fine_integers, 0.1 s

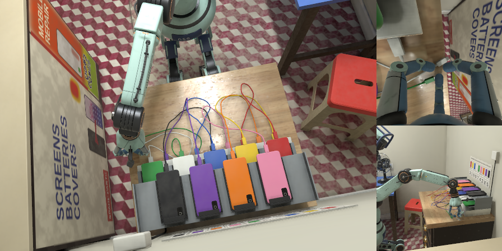R 607 -276 22, 12 -24 -96, -59 -79 12, 19, tips 0 -18 133, 14 8 132, -15 9 133. Base. Camera 867 -41 1054, -28 -2 -96, 17 98 -7
60704,-27561,2158,27944,-9070,2756,1870,0,-1791,13274,1437,841,13242,-1526,855,13266,0,0,0

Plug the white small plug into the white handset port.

60569,-27068,2658,27951,-9062,2736,1892,0,-1801,13278,1468,849,13261,-1542,853,13260,16,-1,-1
